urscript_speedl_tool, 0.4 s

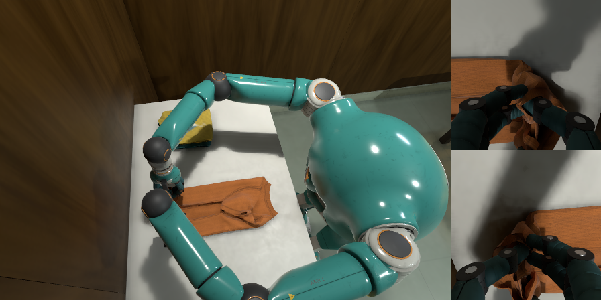R -202 814 334, -3 99 -10, 99 4 11, 0, tips 0 -5 142, 12 8 145, -12 7 145. L -186 814 227, -5 100 8, -99 -5 -10, 0, tips 0 4 142, 12 -6 145, -12 -5 144. Base. Camera 1660, -2 85 52, 100 2 0

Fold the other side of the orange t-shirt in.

speedl(in_tool([-0.001, 0.022, -0.021, 0.05, 0.00, 0.00]), a=5) # right
rq_move(255) # right
set_thumb([0.000, 0.000, 0.000]) # right
set_index([0.000, 0.000, 0.000]) # right
set_middle([0.000, 0.000, 0.000]) # right
speedl(in_tool([-0.002, -0.023, -0.023, -0.04, -0.01, 0.00]), a=5) # left
rq_move(255) # left
set_thumb([0.000, 0.000, 0.000]) # left
set_index([0.000, 0.000, 0.000]) # left
set_middle([0.000, 0.000, 0.000]) # left
set_base([0.000, 0.000, 0.000])
